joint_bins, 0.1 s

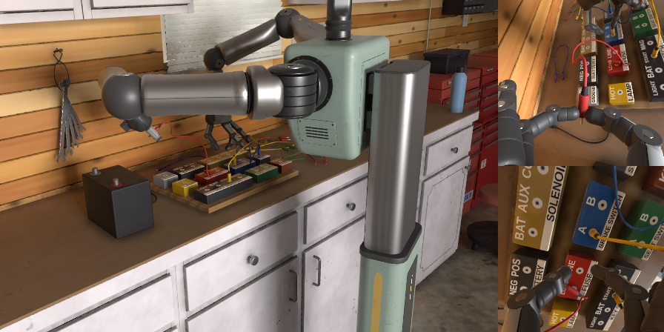R joints 112 30 -125 93 -68 21 -38, 554 -215 134, -8 -2 -100, -99 -14 8, 24, tips 0 -21 145, 23 102 130, 0 20 147, -23 98 133. L joints 91 41 -93 88 -43 25 123, 644 38 236, 14 -75 -65, -87 22 -44, 5, tips 0 13 129, 23 -87 142, 0 -9 130, -23 -89 140. Torso joints 833. Base. Camera -381 1207 658, 47 -82 -33, -87 -49 -2

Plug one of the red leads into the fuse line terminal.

128 128 128 128 128 128 128 49 128 128 128 128 128 128 128 128 128 128 128 128 128 128 128 128 128 128 128 0 128 128 128 128 128 128 128 128 128 128 128 128 128 128 128 128
